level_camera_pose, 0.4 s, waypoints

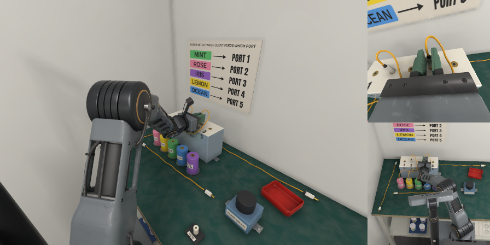R 71 339 690, 77 10 63, 64 0 -77, 14. Base. Camera 530, -1 47 88, 100 2 0
R518585423577510563564500423014 B500500500

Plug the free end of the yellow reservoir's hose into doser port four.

R518586423577510563564500423000
